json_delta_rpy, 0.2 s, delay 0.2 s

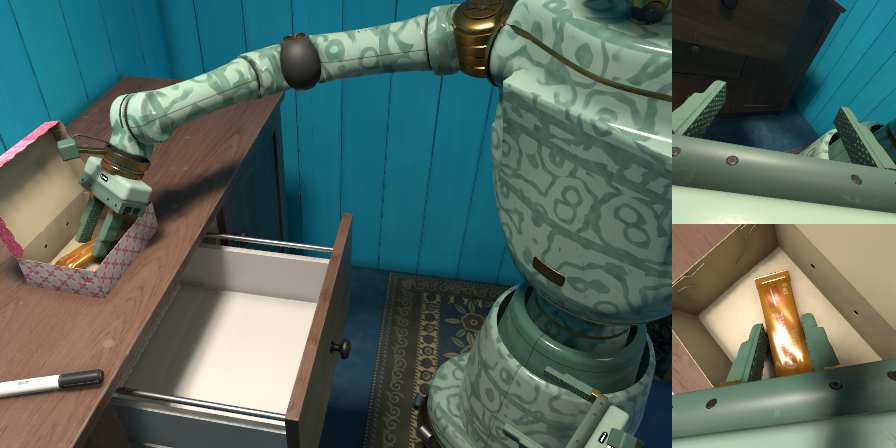R 733 -424 249, 60 11 -80, 24 -97 4, 37. L 260 94 60, 19 -98 -7, -96 -20 21, 110. Camera 797 333 809, -45 -64 -62, -82 57 0

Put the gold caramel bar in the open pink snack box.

{"right": {"grip": 0.25}}
